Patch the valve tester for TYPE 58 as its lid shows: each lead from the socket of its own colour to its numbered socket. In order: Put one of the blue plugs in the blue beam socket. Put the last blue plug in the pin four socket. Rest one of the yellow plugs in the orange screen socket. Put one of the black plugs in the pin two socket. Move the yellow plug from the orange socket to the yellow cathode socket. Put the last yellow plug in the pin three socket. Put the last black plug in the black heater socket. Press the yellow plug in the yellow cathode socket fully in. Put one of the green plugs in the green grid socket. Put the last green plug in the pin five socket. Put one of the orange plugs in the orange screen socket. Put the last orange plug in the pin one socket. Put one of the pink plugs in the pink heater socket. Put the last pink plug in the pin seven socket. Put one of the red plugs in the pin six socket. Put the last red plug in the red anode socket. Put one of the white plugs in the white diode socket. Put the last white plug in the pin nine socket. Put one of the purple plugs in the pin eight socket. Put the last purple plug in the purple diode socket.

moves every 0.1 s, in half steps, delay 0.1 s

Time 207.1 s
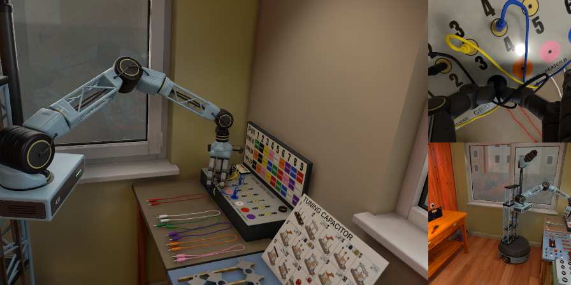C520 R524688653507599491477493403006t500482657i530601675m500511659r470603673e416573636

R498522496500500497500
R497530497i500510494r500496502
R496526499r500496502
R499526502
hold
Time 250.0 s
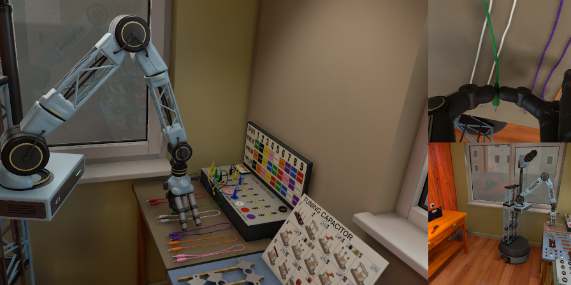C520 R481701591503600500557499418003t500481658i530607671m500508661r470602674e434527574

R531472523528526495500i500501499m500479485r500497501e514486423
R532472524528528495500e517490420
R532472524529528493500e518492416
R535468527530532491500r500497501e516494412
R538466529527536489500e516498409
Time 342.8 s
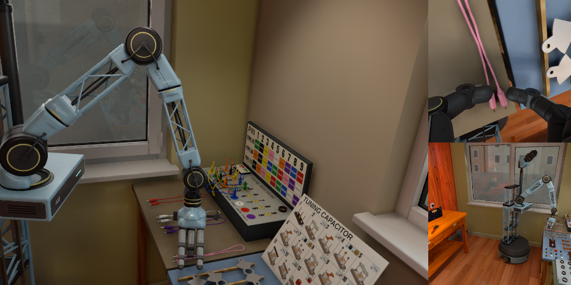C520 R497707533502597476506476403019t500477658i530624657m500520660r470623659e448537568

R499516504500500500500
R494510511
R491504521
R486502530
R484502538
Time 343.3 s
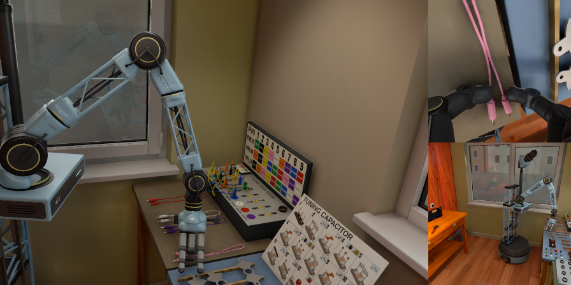C520 R497711536502597476506476403018t500478657i530624657m500520660r470623659e449539571

R482502540t500498501
R484500538
R483496536
R485488527
R490476515t500498501
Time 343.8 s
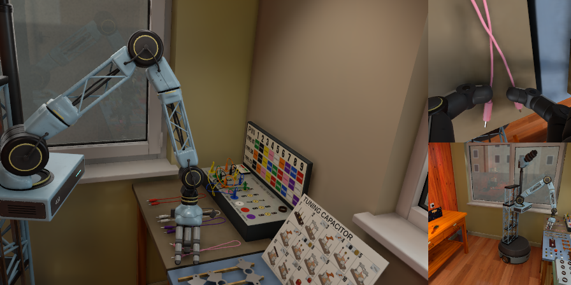C520 R493711545502597476506476403019t500478658i530624657m500520660r470623659e446539577

R483466504504496501500t500500501
R467464499512490502500t500501500
R449468496516486503500t500501500
R439470496519484503500
R442474498519484503500
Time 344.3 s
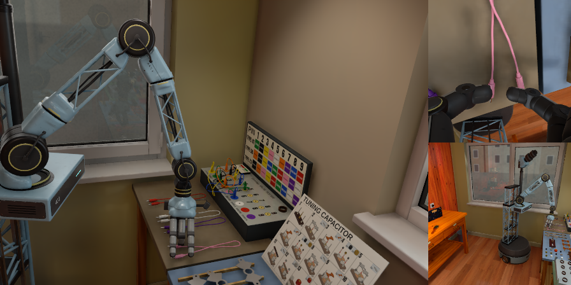C520 R484703547502599484514484402019t500477658i530624657m500520660r470623659e438526565

R453480497516486503500
R470488499510492503500
hold
R499498502
hold
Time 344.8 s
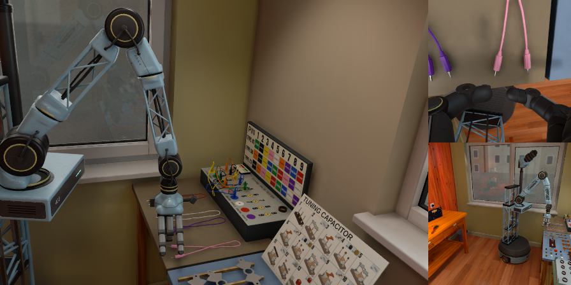C520 R475699547502600493522493403019t500477658i530624657m500520660r470623659e435521554

hold
R510508500497504500500
R523518504494510501500
R535528508490516500500
R542534509487518497500
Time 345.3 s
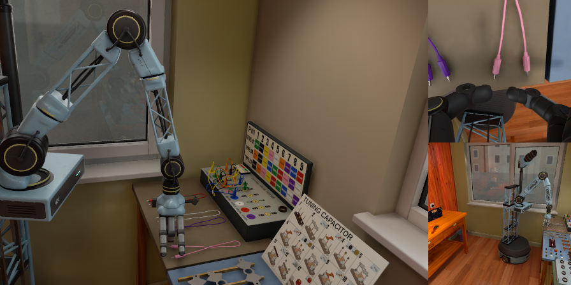C520 R478701547501600491519491402019t500477658i530624657m500520660r470623659e437523557

R538538508487516497500
R529538506491512498500t500502500m500499500r500502498
R514532502t500502499i500499500m500497499r500501499
R503526500498502499500t500501500i500500499m500499500r500502498
R499518502i500501499r500504497
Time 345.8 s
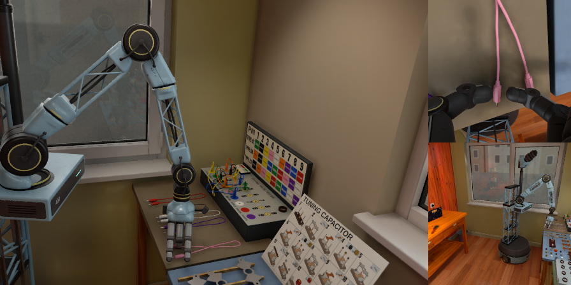C520 R486710548501599483507483402017t500479658i530623659m500519660r470622659e445535571

R500512500i500505496
Ri500505496r500502498
hold
R500506500t500502501m500497500
Rt500504501m500495500
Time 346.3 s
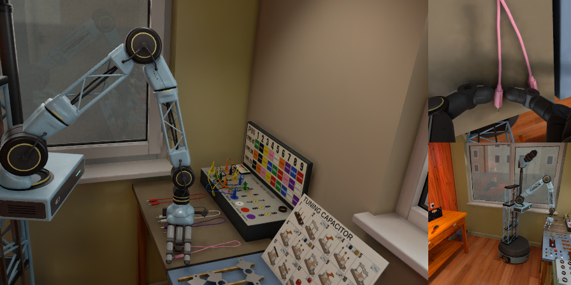C520 R485712549501599483507483402016t500480657i530625657m500519660r470625657e445536571

Ri500501499
Rt500503501m500495500
Rt500503501m500498500
Rt500503501m500501500
Rt500501499i500500499m500495497r500498502
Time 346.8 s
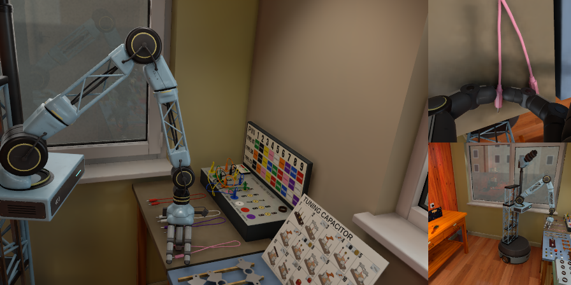C520 R486712549501599484506484402006t500484657i530623658m500514660r470624657e446536572

Ri500499501r500495504
R498502496i500498501m500493497
R500498497m500495498r500496503
R498492499t500501500i500499500r500496503e495492496
R500482500t500502500i500497503e488486495
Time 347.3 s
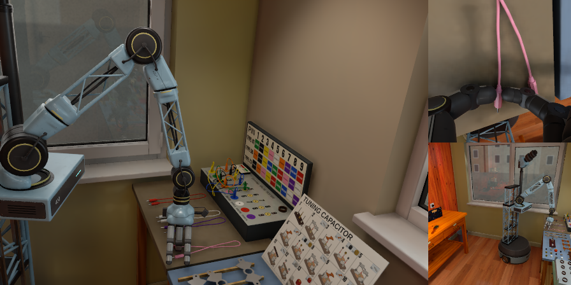C520 R486712549501599483506483402005t500483657i530620661m500512659r470619661e445536571

R500470500i500496503e478476495
R500458500e471468494
R500458500t500503499i500499501m500496499r500499501e471468494
R500466500i500500501e477476494
R500480500e485486496
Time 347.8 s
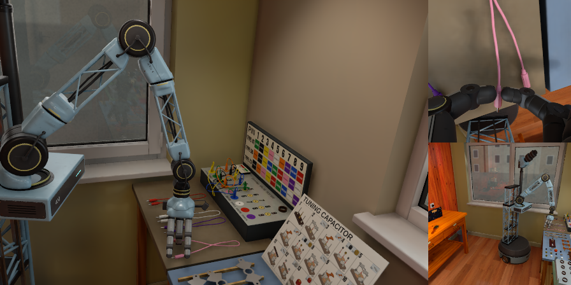C520 R486703549501599483506483402005t500484657i530617663m500512660r470616664e439529570

Ri500501499
hold
hold
hold
hold
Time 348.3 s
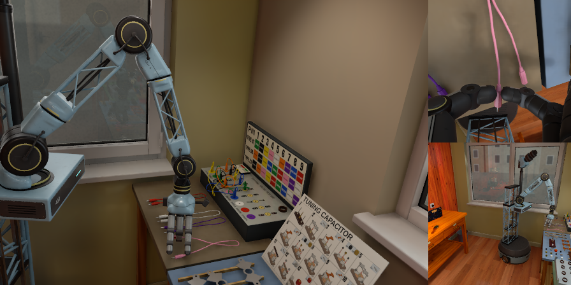C520 R485702549501599483507483402005t500484657i530615665m500512660r470616664e438528569

R505496504504502495500
R514490509509504492500
R524482518519506487500
R536476525527506480500e494472420
R541470529528508476500e490472421
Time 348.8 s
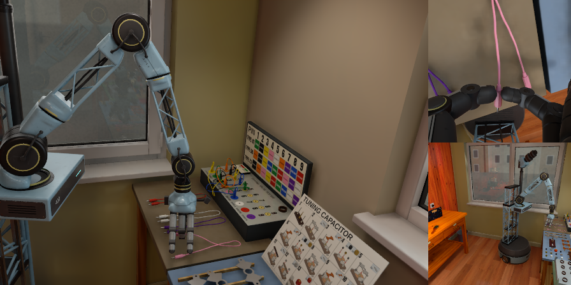C520 R491698552510599494502494400005t500484657i530615665m500512660r470616664e437524559

R544468531523510475500
R547468534520512473500
R555462538515514463500
R562456544509516455500
R566454549501518452500e489494514
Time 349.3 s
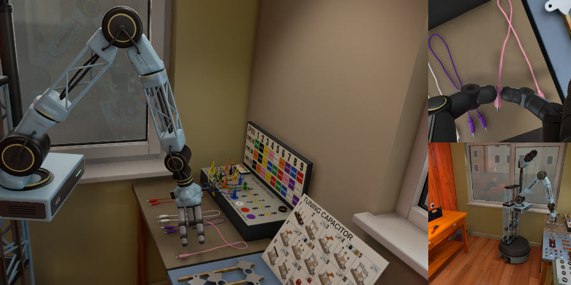C520 R503690561534594506493509401005t500484657i530615665m500512660r470616664e435520548

R567456548494520448500e495504543
R567454545489520447500
R566454549486518444500
R567454551485514443500
R570456548483510442500
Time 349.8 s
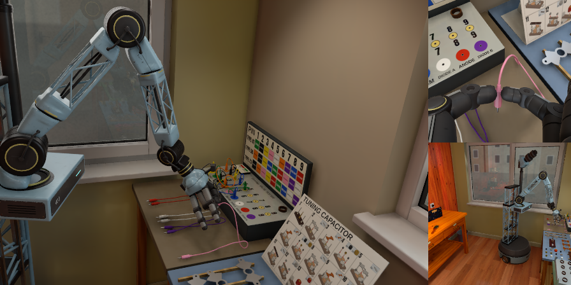C520 R523676574575565490480508402005t500484657i530615665m500512660r470616664e434523564

R570454548482508443500
R568456549480506442500
R566464549479506444500
R563474547481506445500
R555490540483504452500
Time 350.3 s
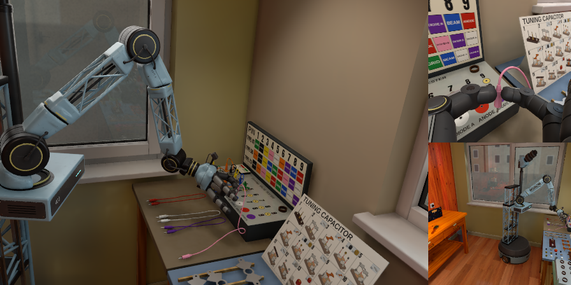C520 R541665586595521478477502403005t500484657i530615665m500512660r470616664e443541585

R544506534486502460500
R531524523490502471500
R516538516494502482500
R508546506498500490500e520564532
R503546503
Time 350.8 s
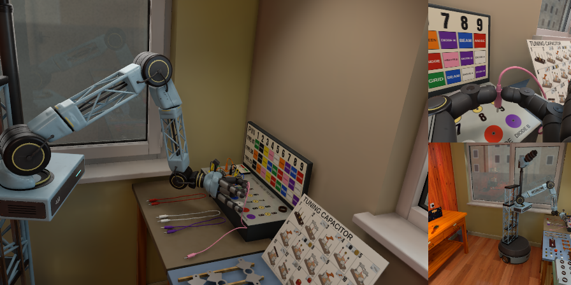C520 R548671591597498475475500403005t500484657i530615665m500512660r470616664e451561597

R500542500
R498534499
R500522500
R499514502
R500506500
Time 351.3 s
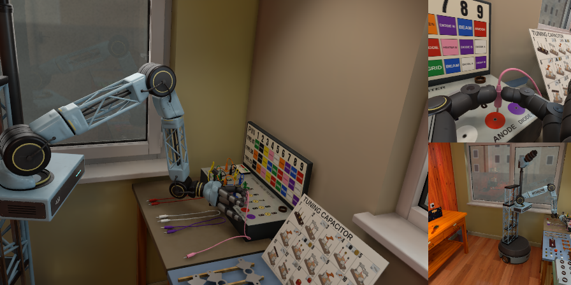C520 R548679591597498475475500403005t500484657i530615665m500512660r470616664e453568599

hold
hold
Rt500504498i500504496m500496499
R500500500
R500508503
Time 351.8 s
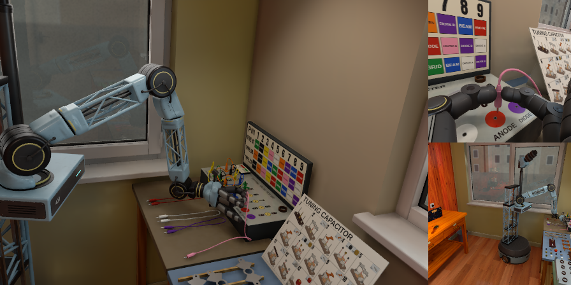C520 R548679591597498475475500403005t500484657i530615665m500512660r470616664e454569600

R501514506t500504498i500504496m500495498r500499501
R502516504t500505497i500504497m500494497r500498501
R502512501t500504498m500492495r500497502
R503510497
R504508498t500505498i500501499m500490495r500497502
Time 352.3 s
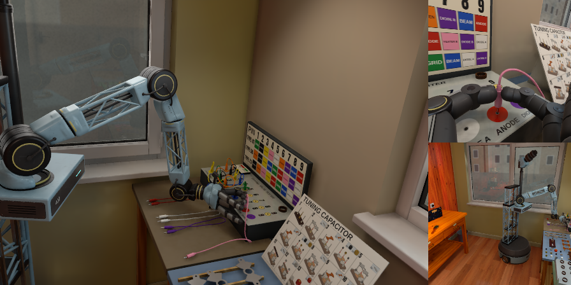C520 R549683592597498475475500403004t500484657i530617664m500512660r470613666e455572600

R501508498
R500506500t500506497i500499501m500489494r500496502
hold
R500502500t500508496i500501499m500488493r500497502
Ri500499500m500487493r500497502
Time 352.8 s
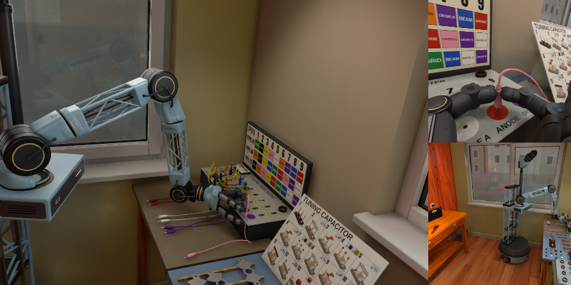C520 R549684592597498475475501403004t500484658i530615665m500511660r470609668e455573600

hold
Rt500509495m500485491r500496502
R497502500t500510495i500503498r500497502
Ri500504497m500484490r500496502
R497504500t500511494i500503498m500483490r500497502
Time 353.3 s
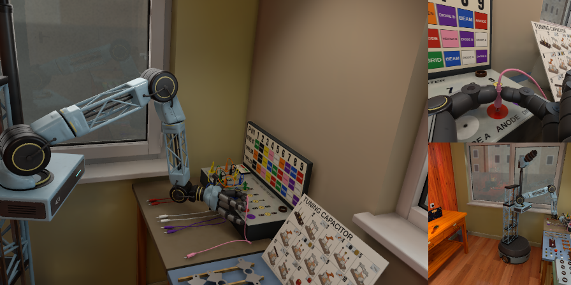C520 R549684592597498475475501403004t500484658i530610669m500512660r470605671e455573600

R498506499i500501499m500482489r500497502
R500508500r500497502
R500508500t500512493i500500499m500481488r500496502
hold
Rt500513492i500502499m500479487r500496502
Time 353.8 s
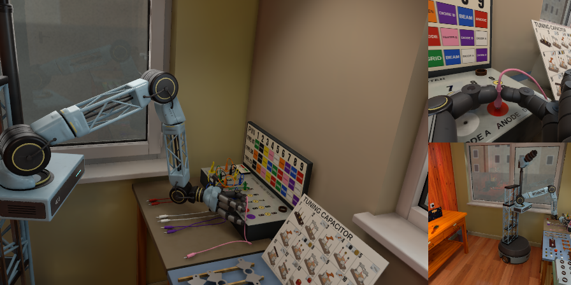C520 R549685592597498475475501403004t500485658i530606671m500512660r470600674e456575601

hold
hold
Rm500478486r500496502
Rt500511493i500503498m500482488r500501500
R500500500t500503497i500505496m500494494r500512493
R500500500500498503500t500494500i500513490m500506498r500520487
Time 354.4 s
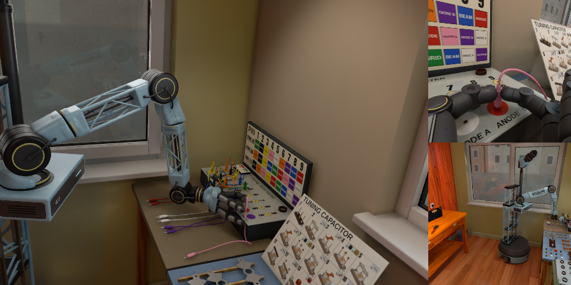C520 R548685592597498475475500403003t500484658i530609670m500511661r470601673e456575601

R501500498499492507500t500491501i500511491m500510499r500521486
R501498498501484511500t500491502i500512491m500511501r500515489
R501496498503480515500t500492500i500507494m500507501r500509493
R501496498502474520500i500505496
R500498497499470523500t500496499i500505496
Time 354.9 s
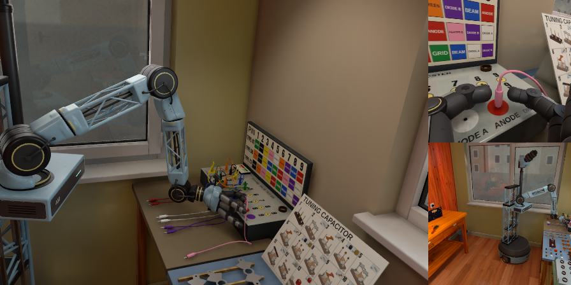C520 R549685592599509489489499401024t500475658i530618663m500522660r470624657e455567595

R500496497500468526500
R501496498498468527500t500499500i500505496
R503498497496468530500t500502500i500504496e491438445
R503498497495468535500t500503500
R501496498492470538500i500503497
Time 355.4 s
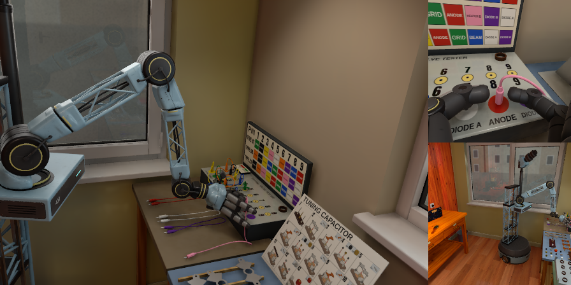C520 R549686593594530514515497401025t500474657i530622659m500522660r470625657e454555585

R501498496490474541500i500505496
R503498497485480543500
R504498498483484546500i500503497
R503496500483492546500
R503496497483500546500
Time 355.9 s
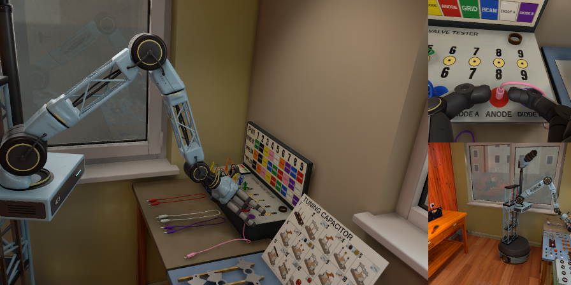C520 R549686592573563524535496406023t500476658i530625656m500522660r470625657e450539569

R503496500483508546500
R504498498483516546500
R504498501484524544500
R503500503487532544500e502522541
R503500503490538544500
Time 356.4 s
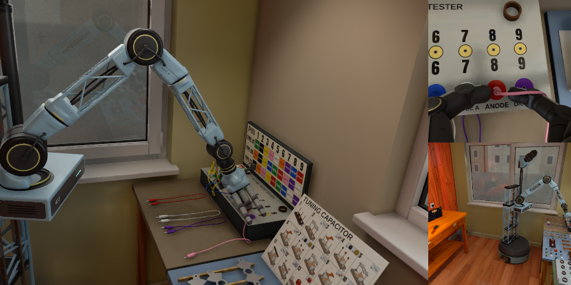C520 R549686592541591504521495402023t500476658i530625657m500522660r470625657e446537572

R503502500493544543500
R503502503495546540500
R502504504497544534500
R502504501498538527500
R502504501499528520500
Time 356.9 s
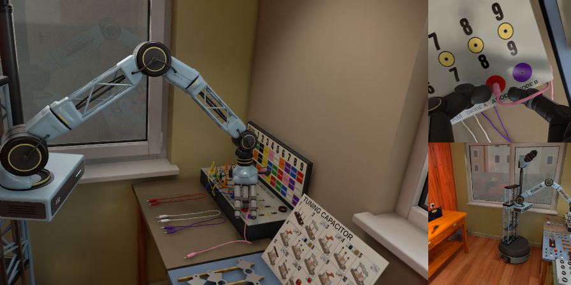C520 R549687591510599492487493401023t500476658i530625656m500522660r470625657e452546577

R502502501500518513500t500502500m500498500
Rt500505500m500495500
hold
Rt500504500m500495500
Rt500503500m500495500
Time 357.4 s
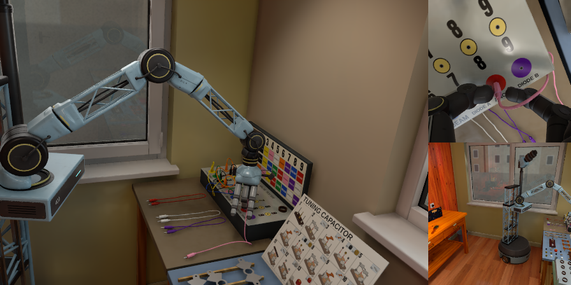C520 R549687591502600491477491403014t500480658i530625656m500517660r470625657e455552578

Rt500498500m500495500
Rm500495500
Rt500500499m500498499
Rt500507497i500495504m500491495r500497502
Rt500512495i500493506m500485491r500494505
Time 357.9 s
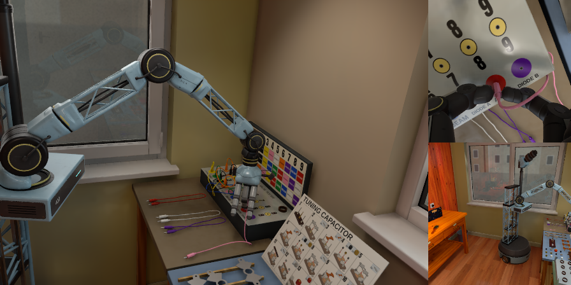C520 R549687591502600491477491403009t500480657i530624657m500513659r470624658e455552578

Rt500514493i500493506m500481488r500492506
Ri500492506r500492506
Rt500513493i500492506r500492506
Ri500492506r500492505
Ri500492505r500492505
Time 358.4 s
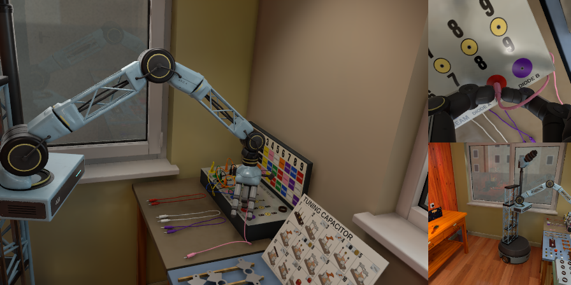C520 R549687592502600491477491403006t500482657i530612667m500511659r470612667e455552578

Rt500513493i500492505m500481489r500492505
R498496499500500497500i500492505r500492505
R497490497i500492505r500492505
R497482497499500494500t500514493i500492504r500491504
R498472499499500492500r500493504
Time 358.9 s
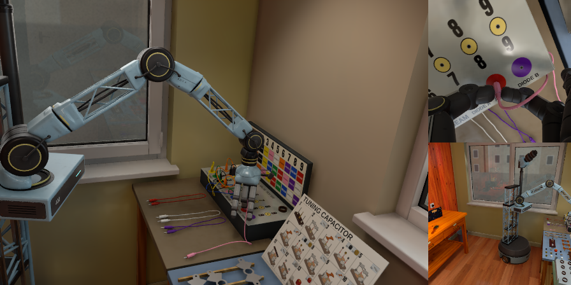C520 R549687591503600491477492403006t500481658i530602673m500511660r470602673e455551578

R497460500499500492500
R497452500499500494500t500514493i500496501m500480488r500497501
R499446502
R495446506
R493448518
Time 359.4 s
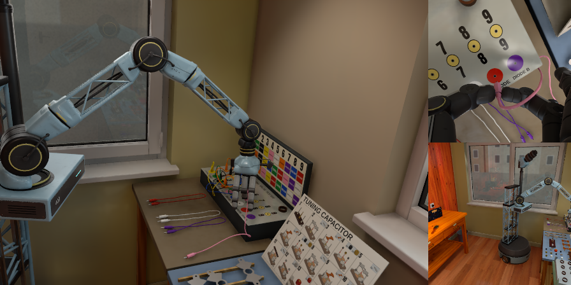C520 R548674592508599491476493403006t500482658i530594676m500512660r470594676e448542578

R487458531
R483466546
R476476560
R471486572
R468492580
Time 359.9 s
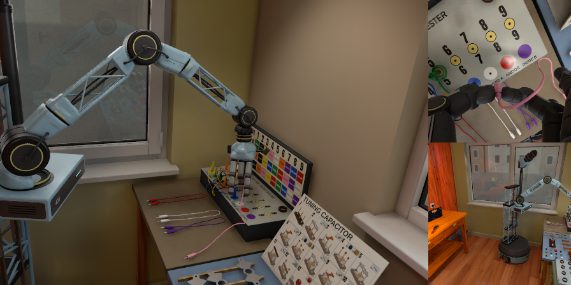C520 R543666605508599491477493403006t500482658i530594676m500512660r470594676e442538583

R468496583
R469500581
R472508571
R476512558
R483514543
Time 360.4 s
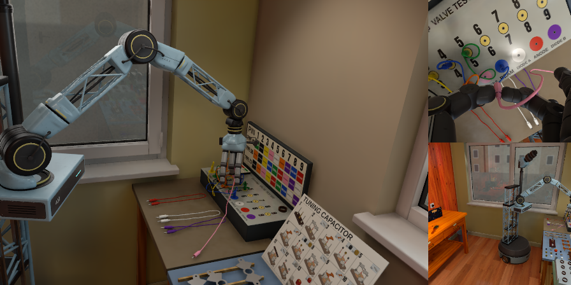C520 R536666623508599490476493403006t500482658i530594676m500512660r470594676e437540591

R489512529500500500500
R494512513
R499508504
R500504500
hold
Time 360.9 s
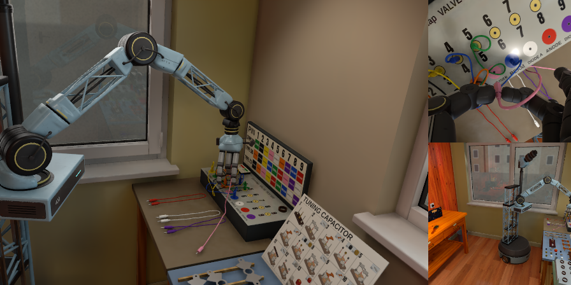C520 R534669628508599490476492403006t500482658i530594676m500512660r470594676e437542595

hold
hold
hold
hold
hold
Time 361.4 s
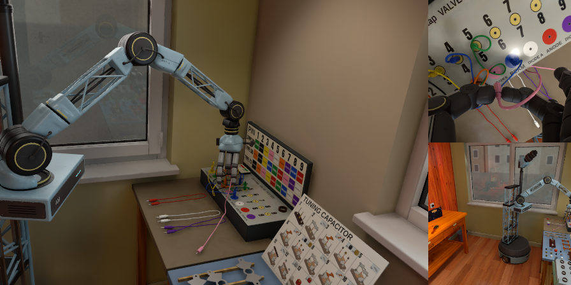C520 R534669628508599490476492403006t500482658i530594676m500512660r470594676e437542595

hold
hold
R501500498502476501500
R504502495502448504500e517488464
R505504491502430504500
R506506492503422503500
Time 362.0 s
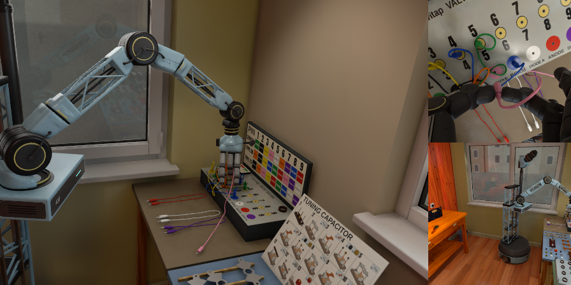C520 R534669628509599493500493400006t500482658i530594676m500512660r470594676e440540590

R504506495504418501500
R505504494503418500500
R505504491501418498500
R505506494503422497500
R505514497503440497500
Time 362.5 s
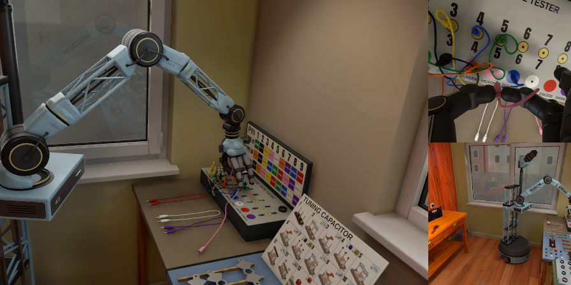C520 R536671626511599501568493427006t500482658i530594676m500512660r470594676e445538577

R503526497501464498500
R500536500500484500500
R498538499e517518496
R498534499
R500526500
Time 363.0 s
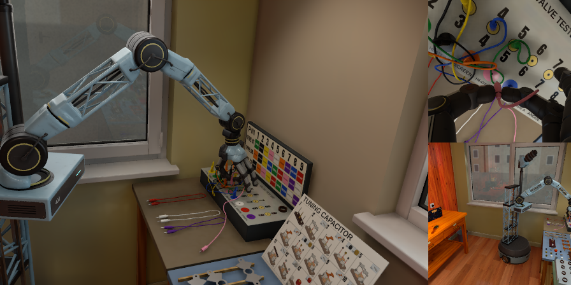C520 R536679626512599504584493446006t500482658i530594676m500512660r470594676e450542574

R500522500
R500520500
R496514505
R493506512
R487502515
